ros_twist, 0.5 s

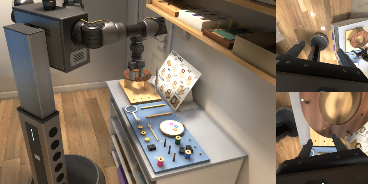R 505 -239 153, -1 -2 -100, 92 -40 0, 66. L 420 221 499, 0 0 -100, 42 -91 0, 110. Base. Camera -809 -1058 930, 74 45 -50, 54 -84 5

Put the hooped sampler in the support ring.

right_twist: {linear: {x: -0.081, y: -0.228, z: -0.027}, angular: {x: -0.07, y: 0.01, z: 0.63}}
right_gripper: {position: 0.066}
left_twist: {linear: {x: 0.000, y: 0.000, z: 0.000}, angular: {x: 0.00, y: 0.00, z: 0.00}}
left_gripper: {position: 0.110}
cmd_vel: {linear: {x: 0.000, y: 0.000}, angular: {z: 0.000}}
